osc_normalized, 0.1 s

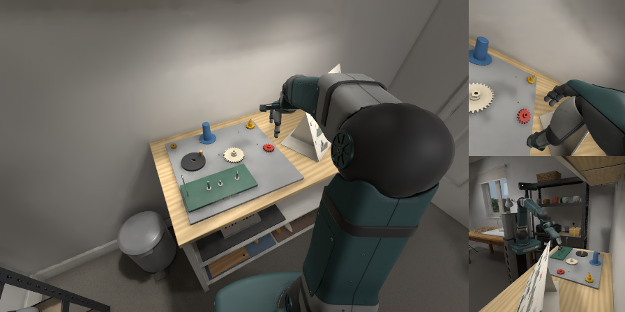R 607 -59 177, 0 0 -100, 99 -14 0, 74, tips 15 3 124, 24 91 125, 6 91 125. Base. Camera 21 164 630, 70 -8 -71, -11 -99 0

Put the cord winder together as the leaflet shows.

[0.029, -0.006, -0.048, 0.000, 0.000, 0.000, -0.54, 0.000, 0.000, 0.000, 0.000, 0.000, 0.000, 0.000, 0.000, 0.000, -0.002, 0.000, 0.000]
